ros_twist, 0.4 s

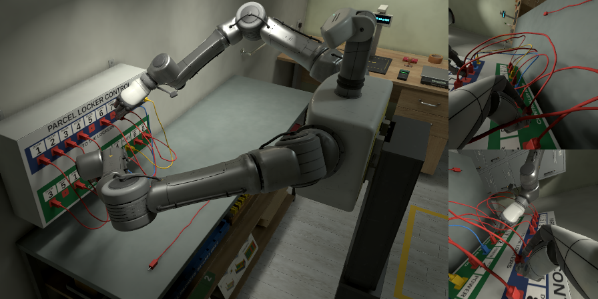R 791 41 344, 64 2 -77, 0 100 3, 2, tips 17 39 134, 17 64 135, 7 49 67, -11 46 60. L 790 198 177, 63 -3 -77, 1 100 -3, 2, tips 16 -37 134, 17 -63 136, 7 -49 67, -11 -47 60. Base. Camera -72 964 1028, 37 -75 -56, -89 -46 3

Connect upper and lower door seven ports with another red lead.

right_twist: {linear: {x: 0.020, y: 0.001, z: 0.000}, angular: {x: 0.00, y: 0.00, z: 0.00}}
right_gripper: {position: 0.000}
right_thumb: {thumb_x: 0.000, thumb_y: 0.000, thumb_z: 0.000}
right_index: {index_x: 0.000, index_y: 0.000, index_z: 0.000}
right_middle: {middle_x: 0.000, middle_y: 0.000, middle_z: 0.000}
right_ring: {ring_x: 0.000, ring_y: 0.000, ring_z: 0.000}
left_twist: {linear: {x: 0.020, y: 0.000, z: 0.001}, angular: {x: 0.00, y: 0.00, z: 0.00}}
left_gripper: {position: 0.000}
left_thumb: {thumb_x: 0.000, thumb_y: 0.000, thumb_z: 0.000}
left_index: {index_x: 0.000, index_y: 0.000, index_z: 0.000}
left_middle: {middle_x: 0.000, middle_y: 0.000, middle_z: 0.000}
left_ring: {ring_x: 0.000, ring_y: 0.000, ring_z: 0.000}
cmd_vel: {linear: {x: 0.000, y: 0.000}, angular: {z: 0.000}}
